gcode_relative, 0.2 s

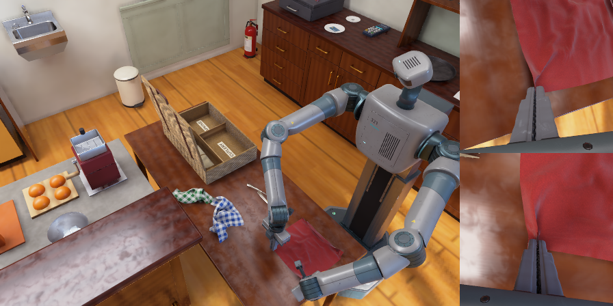R 675 -25 16, 0 -1 -100, -1 100 -1, 2. L 681 184 23, -34 -29 -89, -94 10 33, 2. Base. Camera 1258 500 1403, -39 -58 -71, -82 57 -1

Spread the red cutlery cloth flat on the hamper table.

T1 G91 G1 X0.3 Y-0.2 Z-3.3 A0.0 B0.0 C0.0 S0.0
T2 G91 G1 X0.0 Y0.0 Z0.0 A0.0 B0.0 C0.0 S0.0
